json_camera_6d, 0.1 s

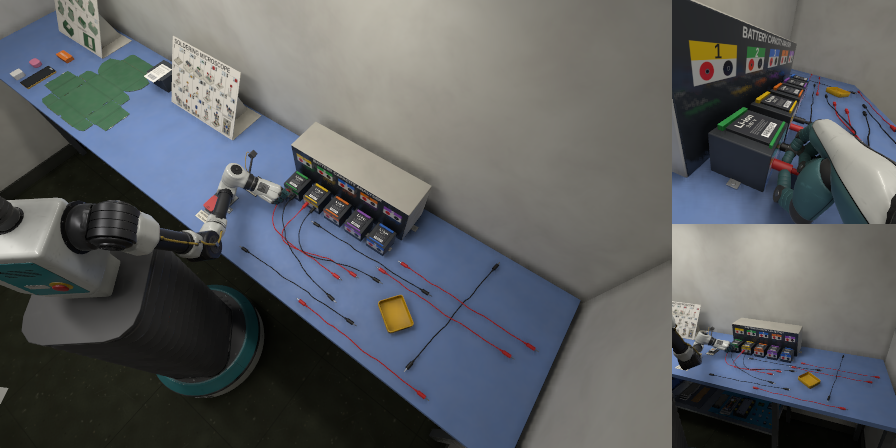R -197 -118 1425, 50 20 84, 77 36 -54, 0, tips 16 36 105, 18 57 108, 7 45 63, -10 43 56, -22 42 51. Base. Camera 1207, -3 -49 -87
{"arm": {"position": [-0.197, -0.118, 1.425], "rotation": [0.409, -0.912, -0.021, 0.765, 0.355, -0.537], "gripper": 0.000, "thumb": [0.016, 0.036, 0.105], "index": [0.018, 0.057, 0.108], "middle": [0.007, 0.045, 0.063], "ring": [-0.010, 0.043, 0.056], "little": [-0.022, 0.042, 0.051]}, "base": [0.000, 0.000, 0.000]}

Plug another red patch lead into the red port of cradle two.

{"arm": {"position": [-0.197, -0.120, 1.423], "rotation": [0.407, -0.913, -0.022, 0.766, 0.354, -0.537], "gripper": 0.001, "thumb": [0.016, 0.034, 0.105], "index": [0.018, 0.059, 0.108], "middle": [0.007, 0.045, 0.063], "ring": [-0.010, 0.044, 0.055], "little": [-0.021, 0.041, 0.052]}, "base": [0.000, 0.000, 0.000]}
